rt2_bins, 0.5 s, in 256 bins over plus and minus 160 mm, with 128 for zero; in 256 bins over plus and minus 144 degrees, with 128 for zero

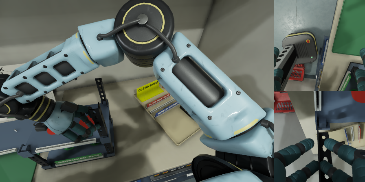R 371 -33 1126, -20 -58 -79, 93 -36 3, 14, tips 19 -15 131, 19 15 131, -19 7 128, -19 -7 128. L 331 405 1105, -2 -8 -100, 99 -17 0, 112, tips 19 67 131, 19 -66 131, -19 -66 131, -19 66 131. Base. Head -32 44. Camera 122 -40 1486, 61 -38 -70, -53 -85 0

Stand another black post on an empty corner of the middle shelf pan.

0 128 128 128 128 128 128 223 128 128 128 128 128 128 128 128 128 128 128 128 128 128 128 128 128 128 0 128 128 128 128 128 128 128 128 128 128 128 128 128 128 128 128 128
